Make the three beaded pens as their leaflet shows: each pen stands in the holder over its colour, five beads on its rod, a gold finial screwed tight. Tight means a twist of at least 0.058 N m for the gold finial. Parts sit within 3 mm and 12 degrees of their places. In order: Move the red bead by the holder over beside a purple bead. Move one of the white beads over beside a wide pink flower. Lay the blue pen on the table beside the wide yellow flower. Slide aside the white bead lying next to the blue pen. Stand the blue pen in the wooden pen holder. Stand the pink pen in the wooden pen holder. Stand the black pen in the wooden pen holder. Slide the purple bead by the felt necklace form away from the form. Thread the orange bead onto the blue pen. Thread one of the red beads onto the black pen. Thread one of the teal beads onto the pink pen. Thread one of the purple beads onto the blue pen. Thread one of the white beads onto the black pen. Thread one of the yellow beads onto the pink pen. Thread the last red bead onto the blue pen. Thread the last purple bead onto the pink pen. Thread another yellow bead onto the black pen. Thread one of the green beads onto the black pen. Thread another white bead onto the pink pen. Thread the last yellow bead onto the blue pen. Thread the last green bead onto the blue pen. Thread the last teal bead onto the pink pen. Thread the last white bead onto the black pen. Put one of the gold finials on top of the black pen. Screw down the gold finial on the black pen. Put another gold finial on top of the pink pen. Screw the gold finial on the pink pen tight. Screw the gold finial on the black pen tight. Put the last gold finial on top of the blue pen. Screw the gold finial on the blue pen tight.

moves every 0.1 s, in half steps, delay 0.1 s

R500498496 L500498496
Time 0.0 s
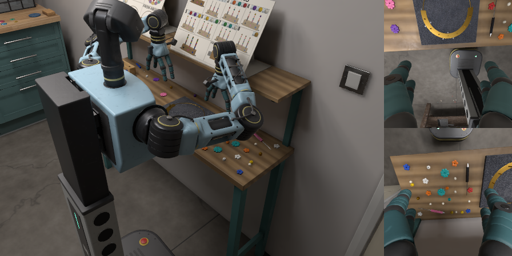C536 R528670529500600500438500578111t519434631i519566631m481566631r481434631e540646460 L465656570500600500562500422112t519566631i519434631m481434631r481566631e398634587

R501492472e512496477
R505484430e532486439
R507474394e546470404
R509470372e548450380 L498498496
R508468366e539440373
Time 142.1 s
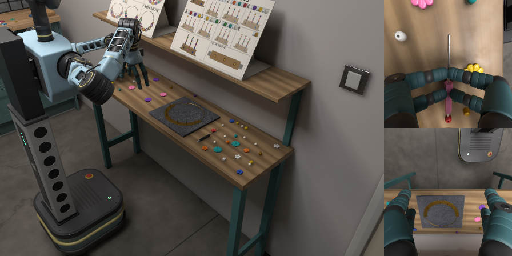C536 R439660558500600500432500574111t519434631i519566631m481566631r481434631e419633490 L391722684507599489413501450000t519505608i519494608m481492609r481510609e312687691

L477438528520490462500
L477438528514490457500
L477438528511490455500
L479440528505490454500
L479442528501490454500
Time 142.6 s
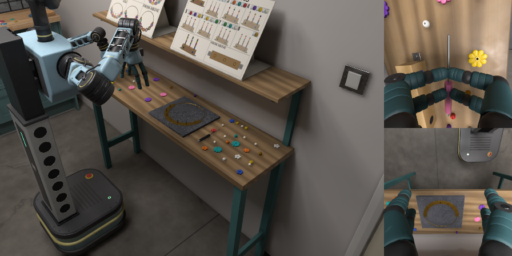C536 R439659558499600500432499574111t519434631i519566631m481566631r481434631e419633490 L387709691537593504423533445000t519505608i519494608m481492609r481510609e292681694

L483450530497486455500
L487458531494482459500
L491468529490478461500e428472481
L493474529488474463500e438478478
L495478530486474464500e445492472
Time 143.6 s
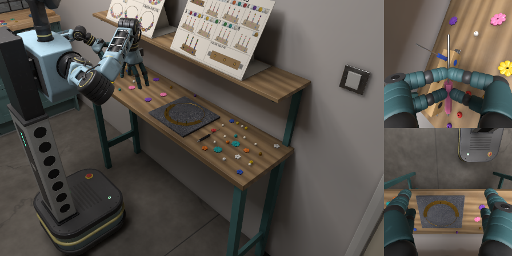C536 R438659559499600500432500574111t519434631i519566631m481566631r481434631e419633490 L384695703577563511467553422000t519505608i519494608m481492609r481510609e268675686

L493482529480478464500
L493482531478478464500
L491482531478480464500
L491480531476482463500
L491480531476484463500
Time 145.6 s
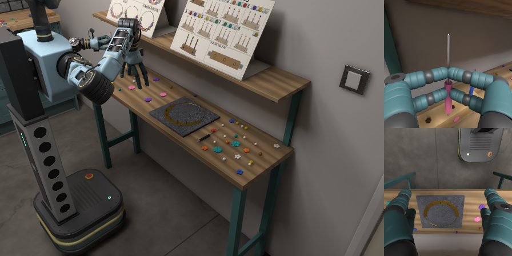C536 R438659558500600500432500574111t519434631i519566631m481566631r481434631e419633490 L384684722598500521521500402000t519505608i519494608m481492609r481510609e272700664

L561536496
L553536497
L541534496
L526532497500500500500
L514530497
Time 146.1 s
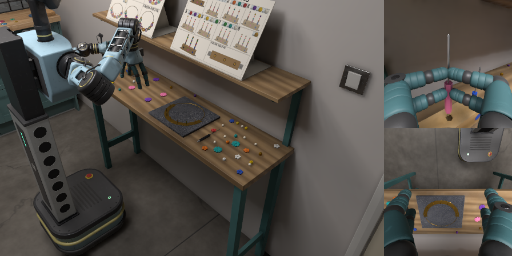C536 R439659559500600500432500574111t519434631i519566631m481566631r481434631e419633490 L394691722598500521521500402000t519505608i519494608m481492609r481510609e280703665

L504520498
hold
hold
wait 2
L498502500
L498506500
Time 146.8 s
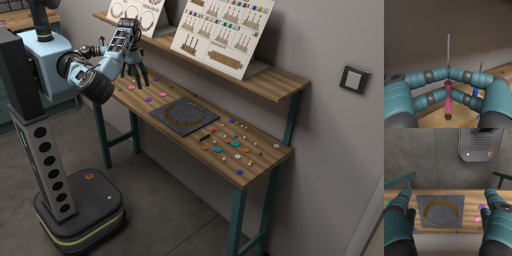C536 R439659559500600500432500574111t519434631i519566631m481566631r481434631e419633490 L395694722598500521521500402000t519505608i519494608m481492609r481510609e281704664

L498510500500500498500
L498512500
L498514498
L498514498
L498512500
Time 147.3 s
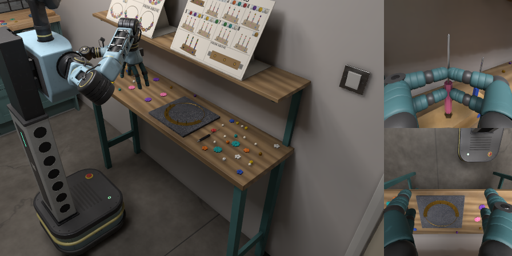C536 R439659559500600500432500574111t519434631i519566631m481566631r481434631e419633490 L395696722598499521521500402000t519505608i519494608m481492609r481510609e282706662

L498512500
L498512500
L498514500
L498514498
L498514498
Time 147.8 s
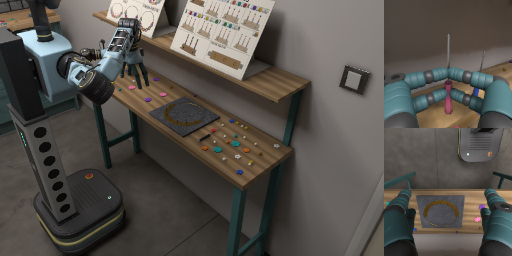C536 R439659559500600500432500574111t519434631i519566631m481566631r481434631e419633490 L395699722598499521521500402000t519505608i519494608m481492609r481510609e284707661

L498512498
L498512500
L498512500
L498514500
L498514500
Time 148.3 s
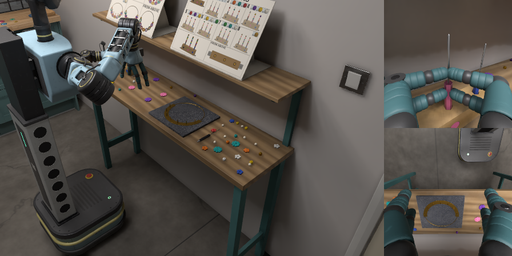C536 R439659559500600500432500574111t519434631i519566631m481566631r481434631e419633490 L395702722598499521521500402000t519505608i519494608m481492609r481510609e285708659

L498512498
L498512498
L498514500
L498512500
hold
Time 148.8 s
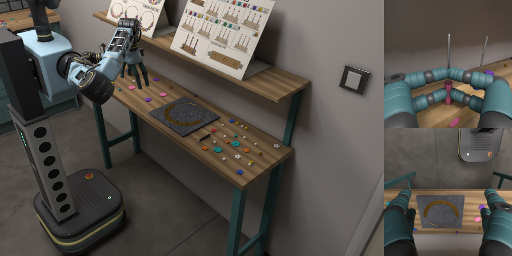C536 R439659559500600500432500574111t519434631i519566631m481566631r481434631e419633490 L395705722598499521521500402000t519505608i519494608m481492609r481510609e286709658

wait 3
Lt500499499i500502499m500503498r500497498
Lt500501500i500501500m500499500r500500501
L498500500502500502500t500502500i500498500m500498500r500502500
L496500500t500504500i500495500m500495500r500505500
L476494496t500510500i500489500m500489500r500511500
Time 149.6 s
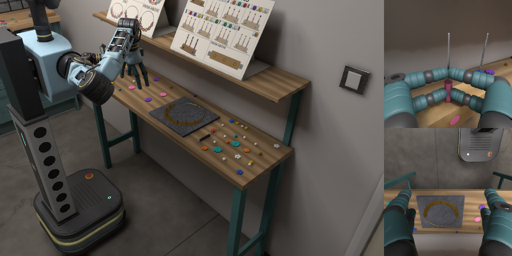C536 R438659558500600500432500574111t519434631i519566631m481566631r481434631e419633490 L395705722598500521521500402000t519507608i519492608m481490609r481511609e286709658

L453490489t500510501m500491500r500508500
L438492482498498504500m500495500r500504500
L440498478495498508500
L460500482495498508500e444474498
L479500490t500501500e456472516
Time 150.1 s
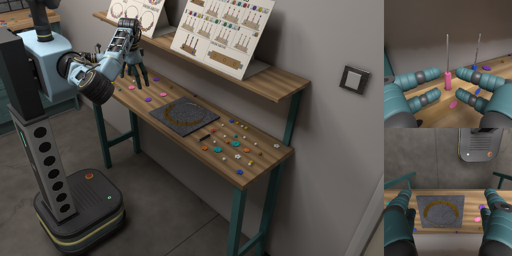C536 R438659558500600500432500574111t519434631i519566631m481566631r481434631e419633490 L387705720597502522522500402019t519517609i519482609m481482610r481519609e278706655

L493502491500498504500t500508501i500492501m500493500r500507500e461466530
L499506486495496512500t500510504i500490504m500490503r500509503e449446549
L500512476492490521500e433404586
L504510458490494521500e444410579
L512506445490492523500e483480512
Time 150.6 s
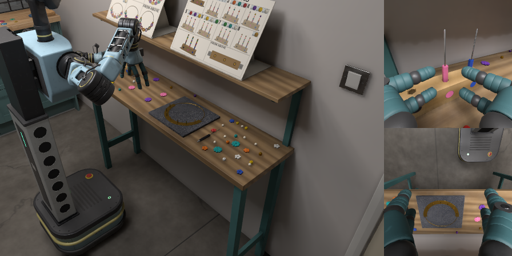C536 R439659559499600500432500574111t519434631i519566631m481566631r481434631e419633490 L385706717596511525525498403036t519527612i519474611m481474612r481526611e267697662

L525506430483488532500e544572426
L534508425477476546500i500499500e594614391
L530506441479474544500e600596410
L520500458485476533500e582560446
L515500469488484523500e559534474
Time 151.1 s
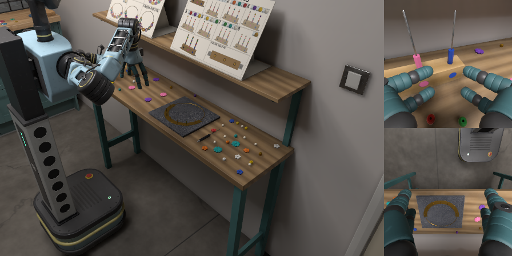C536 R438659558500600500432500574111t519434631i519566631m481566631r481434631e419633490 L390709703588537531535495406040t519528613i519472612m481472612r481528612e274705654

L513500473490488517500
L513502471490492517500
L517498470490494515500e532508521
L535484457491498513500e504462615
L524494460488494517500e477394703
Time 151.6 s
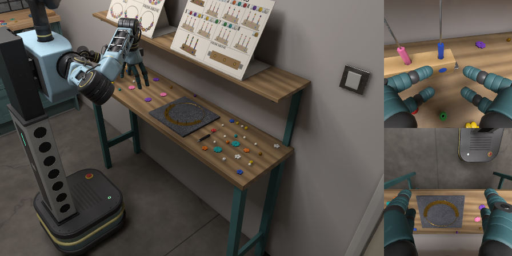C536 R439659558500600500432500574111t519434631i519566631m481566631r481434631e419633490 L394709696578552535544493411040t519528613i519472612m481472612r481528612e285709655

L516510457483484528500e510378712
L513524449476474540500e574430638
L527520428467468549500e644484565
L546512402462468554500e692502528
L558506387458468558500e710486511
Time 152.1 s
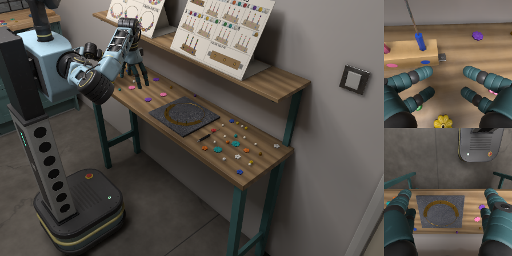C536 R438659559500600500432500574111t519434631i519566631m481566631r481434631e419633490 L399711687562570536557491418040t519528613i519472612m481472612r481528612e294697681

L560506384456468560500e709462499
L558504381454466560500e692446486
L556504383454464558500e672438471
L544502402461470546500e630446467
L526500438475482530500e577464478
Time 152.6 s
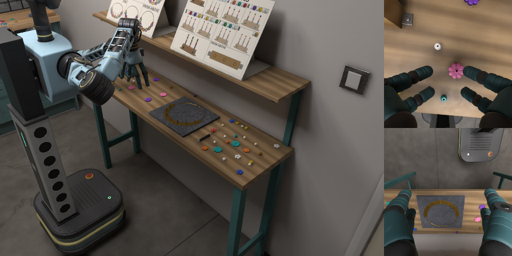C536 R439660558500600500432500574111t519434631i519566631m481566631r481434631e419633490 L410714663521596520578496437040t519528613i519472612m481472612r481528612e334691680

L509498471487492513500
hold
L498498498
hold
hold
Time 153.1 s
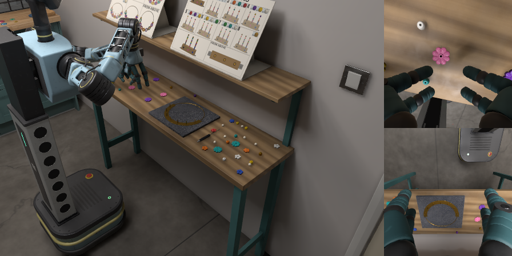C536 R438659558500600500432500574111t519434631i519566631m481566631r481434631e419633490 L413714655506599510583500444040t519528613i519472612m481472612r481528612e344687677

B500497500
B499491500
B499485500
B499478500
B498472499
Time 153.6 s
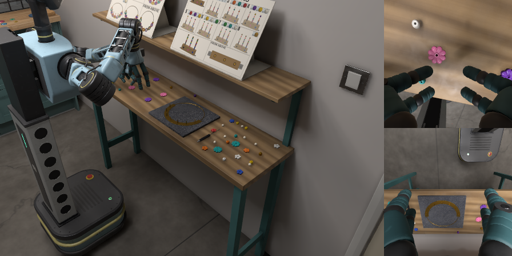C536 R441659555500600500432500574111t519434631i519566631m481566631r481434631e423633486 L416714652507599510583500444040t519528613i519472612m481472612r481528612e348687672

B497466499
B497461499
B497456500
B497451500
B496447499
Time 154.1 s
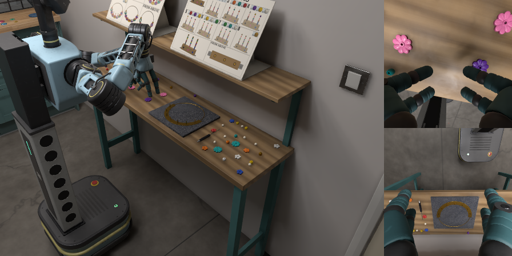C536 R452659541500600500433500574111t519434631i519566631m481566631r481434631e433633473 L428714637507599510583500444040t519528613i519472612m481472612r481528612e358687660

B496443499
B496440499
B496438499
B495436499
B495435499
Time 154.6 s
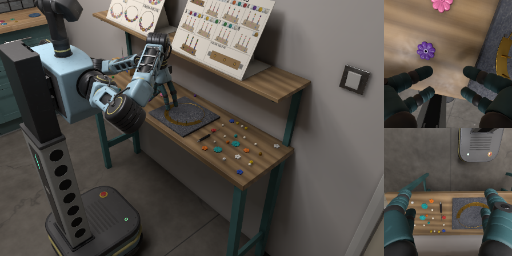C536 R474660513500600500433500574111t519434631i519566631m481566631r481434631e456633443 L449714610507599510582500443040t519528613i519472612m481472612r481528612e382687630

B496434499
B496435499
B495435499
B495436499
B496438499
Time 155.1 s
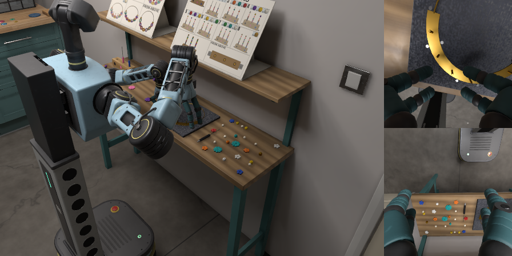C536 R494660488499600500433499574111t519434631i519566631m481566631r481434631e473633420 L469714585507599510582500443040t519528613i519472612m481472612r481528612e400687608

B496441499
B496445499
B497448499
B497452499
B497457500
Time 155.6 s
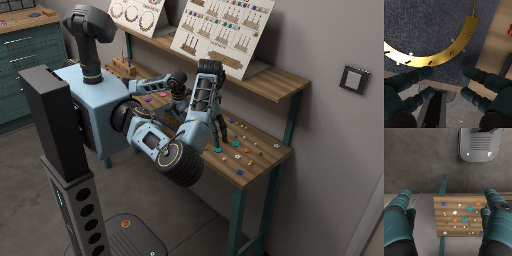C536 R514659461500600500433500575111t519434631i519566631m481566631r481434631e495633392 L490714558507599510582500443040t519528613i519472612m481472612r481528612e422687579

B497463500
B498468499
B498474499
B498480500
B499486500
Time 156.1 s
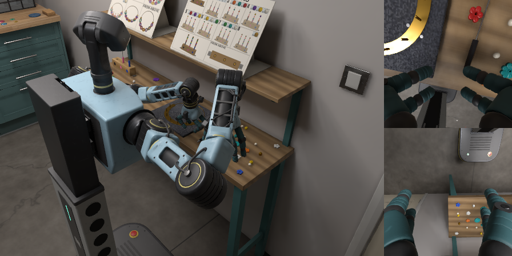C536 R524660448499600500434499575111t519434631i519566631m481566631r481434631e504633380 L501714545507599510582500443040t519528613i519472612m481472612r481528612e431687568

B500492500
hold
hold
hold
hold
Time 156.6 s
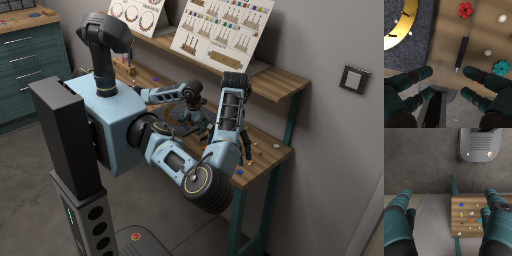C536 R527660445499600500433500575111t519434631i519566631m481566631r481434631e506633377 L503714542507599510582500443040t519528613i519472612m481472612r481528612e434687565

hold
hold
hold
hold
L526514519e513474511
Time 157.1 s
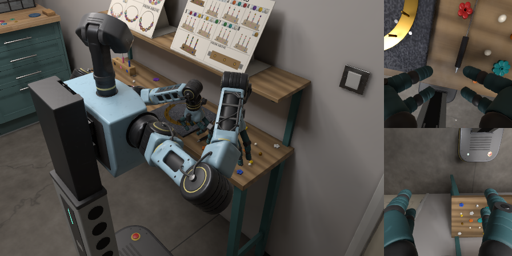C536 R527660445499600500434500575111t519434631i519566631m481566631r481434631e506633377 L503714542507599510582500443040t519528613i519472612m481472612r481528612e434687565

L556528538e526448519
L581538553500498498500e540432518
L585538557e542442502
L560526544
L532512525
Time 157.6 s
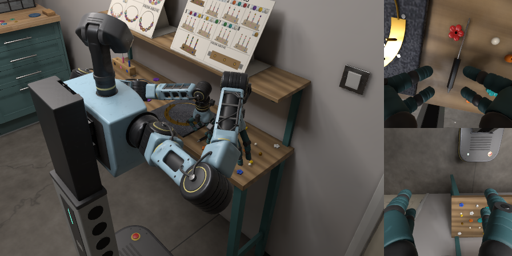C536 R527660445500600500434500575111t519434631i519566631m481566631r481434631e506633377 L514720548506599510582501443040t519528613i519472612m481472612r481528612e439678567

hold
hold
hold
hold
hold
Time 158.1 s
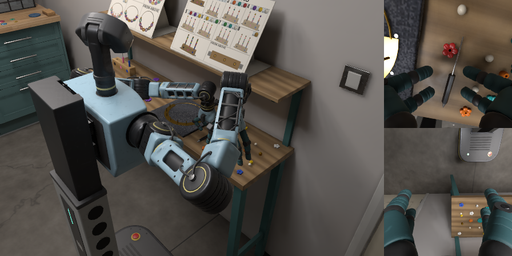C536 R527659445500600500434500575111t519434631i519566631m481566631r481434631e506633377 L519722552507599510582500443040t519528613i519472612m481472612r481528612e441676566

L494482497514500485500
L491468493527500473500
L487454491536500461500
L485454488536500459500
L489466491525500468500e479492524
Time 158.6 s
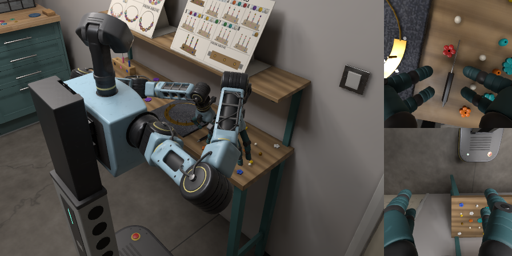C536 R527659445499600500434499575111t519434631i519566631m481566631r481434631e506633377 L518715551525593527582495443040t519528613i519472612m481472612r481528612e437676571

L492482495514500483500
hold
hold
L498498500
hold
L500504500497504506500t500492497i500508497m500509497r500492497
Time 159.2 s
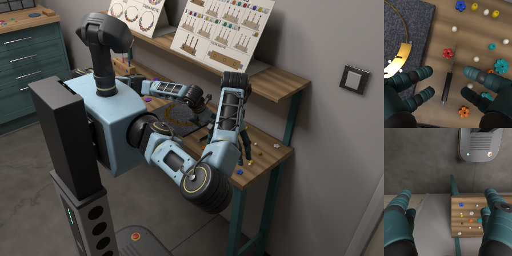C536 R527659445499600500434500575111t519434631i519566631m481566631r481434631e506633377 L517713550531589532581492442040t519528613i519472612m481472612r481528612e435675572

L506516503490512515500
L510528503486518523500t500501500i500501500m500500499r500500499
L512534503481522528500t500496497i500507496m500506496r500494496
L510536503479524528500t500498499i500503499m500502499r500498499
L510536503479524526500r500497499
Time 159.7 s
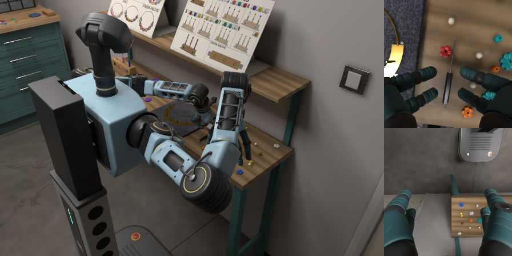C536 R527660445500600500434500575111t519434631i519566631m481566631r481434631e506633377 L519718551522595522576498435027t519522610i519479609m481479609r481521609e437674571

L508534501482522522500
L506532501484516518500
L502530500489512513500
L500528500
L498522502
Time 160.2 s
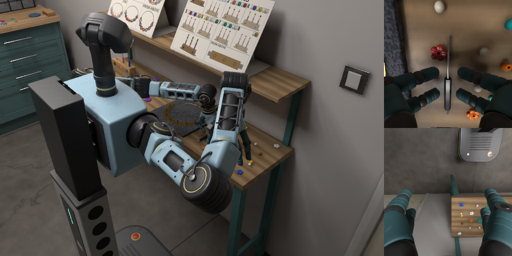C536 R527660445500600500434500575111t519434631i519566631m481566631r481434631e506633377 L521725550509599509567500426023t519520610i519481609m481480609r481520609e442674567

hold
hold
L498500500
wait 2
Lt500494499i500505500m500505500r500495500
hold
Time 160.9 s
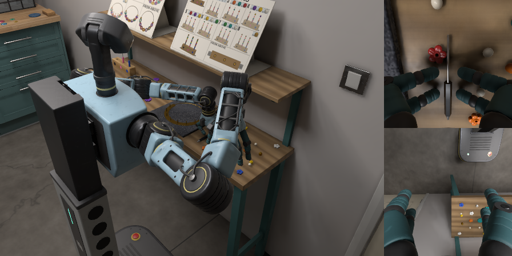C536 R527659445500600500434500575111t519434631i519566631m481566631r481434631e506633377 L521728551509599508567500425023t519520610i519481609m481480609r481520609e442675567

Lt500495500i500505500m500505500r500495500
Lt500495500i500505500m500505500r500495500
Lt500495500i500505500m500505500r500495500
Lt500495500i500505500m500505500r500495500
Lt500495500i500505500m500505500r500495500
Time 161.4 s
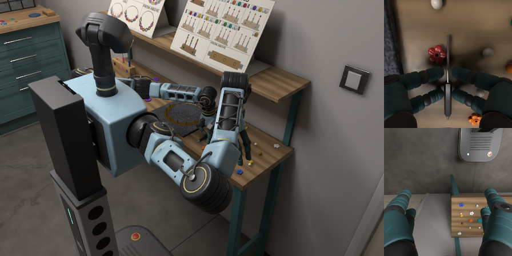C536 R527659445500600500434500575111t519434631i519566631m481566631r481434631e506633377 L521728551509599508567500425008t519511609i519488609m481487609r481513609e442675567

Lt500495500i500505500m500505500r500495500
Lt500496500i500505500m500500499r500501500
Lt500500499i500501498m500502498r500498498
Lt500499498i500503497m500504497r500496497
Lm500505497
L498496500
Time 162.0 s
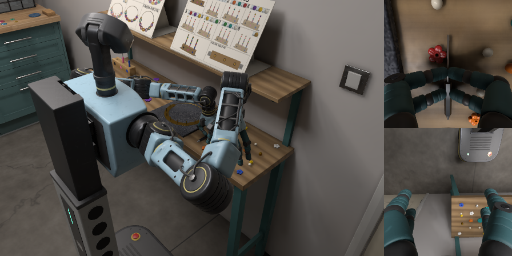C536 R527659445500600500434500575111t519434631i519566631m481566631r481434631e506633377 L521727551509599508567500425000t519506608i519493608m481491609r481510609e442675567

L498488500i500502498
L498478500r500496497
L498470500m500503498
L496470500t500498499i500503498m500503499r500497499
Li500504498m500503499r500497499
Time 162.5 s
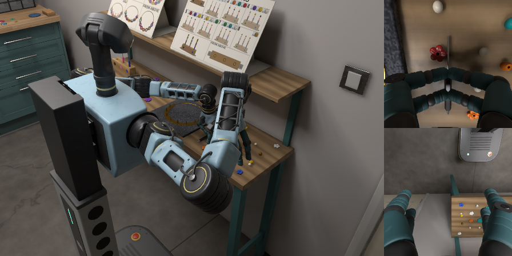C536 R527660445499600500434500575111t519434631i519566631m481566631r481434631e506633377 L521724551509599508566500425000t519506608i519493608m481494607r481507607e442674567

Lt500497498i500504497m500503498r500496498
L498496502m500503498
Li500504498
hold
hold
L498504500t500501499i500500498m500499499r500501499
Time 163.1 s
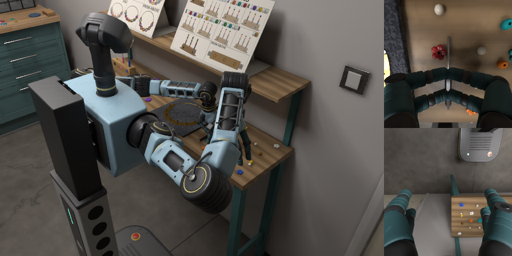C536 R527660445499600500434500575111t519434631i519566631m481566631r481434631e506633377 L521722551509599508567500425000t519506608i519494608m481494607r481506607e442673567

L498510500t500509501i500492500m500492501r500508501
L498510500t500510501i500487501m500487502r500513502
L498508500t500512502
L498512500t500507501
L498518500t500504500
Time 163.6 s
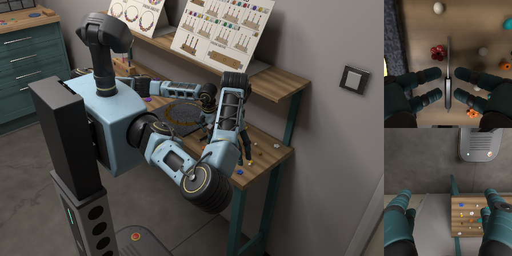C536 R527659445500600500434500575111t519434631i519566631m481566631r481434631e506633377 L521724551509599508567500425019t519517609i519483609m481483609r481518609e442673567

L498522500
L496522500
L496518500
L496514500
hold
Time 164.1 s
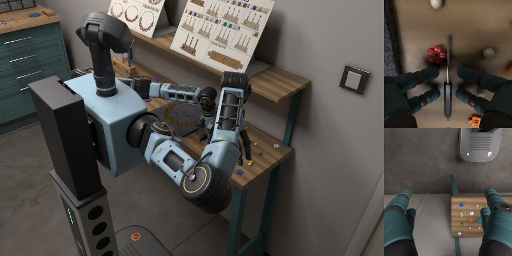C536 R527659445500600500434500575111t519434631i519566631m481566631r481434631e506633377 L521728550509599508567500425023t519520609i519481609m481481609r481519609e442675566

hold
L498504500m500499500
hold
hold
L498498502r500501501
L496492502m500499501
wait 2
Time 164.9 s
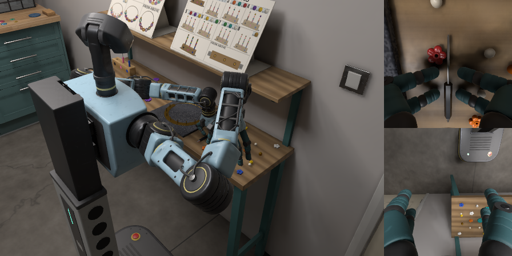C536 R527660445499600500434500575111t519434631i519566631m481566631r481434631e506633377 L521728551509599508567500425023t519520609i519481609m481480609r481520609e442675567

L498496500
hold
Lt500495500i500505500m500505500r500495500
hold
Lt500495500i500505500m500505500r500495500
Lt500495500i500505500m500505500r500495500
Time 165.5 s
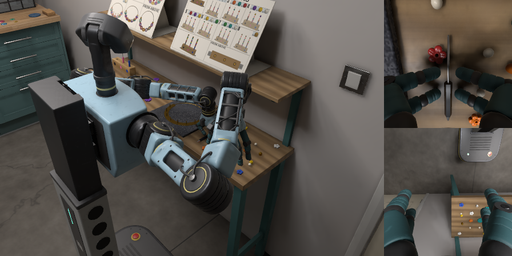C536 R527659445500600500434500575111t519434631i519566631m481566631r481434631e506633377 L521728551509599508567500425015t519516609i519484609m481484609r481516609e442675567

Lt500495500i500505500m500505500r500495500
Lt500495500i500505500m500505500r500495500
Lt500495500i500505500m500505500r500495500
Lt500495500i500505500m500505500r500495500
Lt500495500i500505500m500500499r500500499
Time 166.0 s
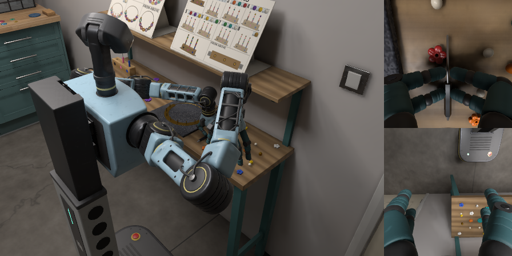C536 R527659445500600500434500575111t519434631i519566631m481566631r481434631e506633377 L521728551509599508567500425003t519509609i519491609m481489609r481510610e442675567

Lt500500499i500501499m500502498r500498498
Lt500499498i500503497m500505496r500495496
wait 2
Lt500499499i500502498
L498494500
L498488500
